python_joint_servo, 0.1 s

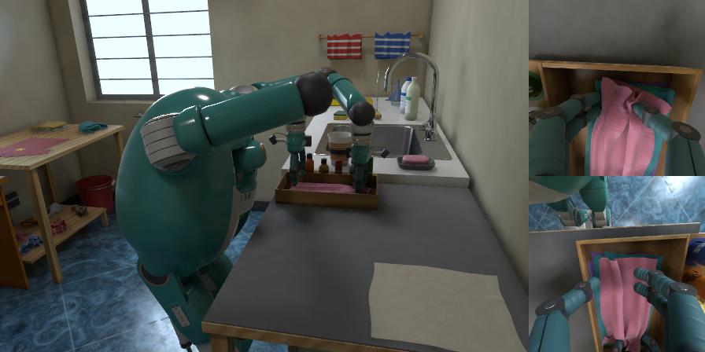R joints 126 9 -82 101 103 -73 23, 237 176 72, -1 4 -100, -5 100 4, 47, tips 0 -33 146, 12 31 147, -12 31 147. L joints 97 73 -81 118 -87 79 -21, 425 216 33, 1 1 -100, 5 -100 -1, 45, tips 0 32 144, 12 -31 146, -12 -30 146. Torso joints 452. Base. Camera 516 -1000 524, -29 89 -35, 95 30 -4
right.servo_j([2.197, 0.156, -1.436, 1.759, 1.800, -1.282, 0.407])
right.gripper.move(0.047)
right.move_thumb(0.000, -0.033, 0.146)
right.move_index(0.012, 0.031, 0.147)
right.move_middle(-0.012, 0.031, 0.147)
left.servo_j([1.688, 1.278, -1.419, 2.063, -1.521, 1.379, -0.371])
left.gripper.move(0.045)
left.move_thumb(0.000, 0.032, 0.144)
left.move_index(0.012, -0.031, 0.146)
left.move_middle(-0.012, -0.030, 0.146)
torso.move(0.452)
base.move(0.000, 0.000, 0.000)

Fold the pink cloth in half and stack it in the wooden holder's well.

right.move_index(0.012, 0.032, 0.147)
right.move_middle(-0.012, 0.032, 0.147)
left.servo_j([1.704, 1.279, -1.408, 2.064, -1.504, 1.397, -0.369])
left.gripper.move(0.036)
left.move_thumb(0.000, 0.027, 0.144)
left.move_index(0.012, -0.025, 0.146)
left.move_middle(-0.012, -0.025, 0.146)
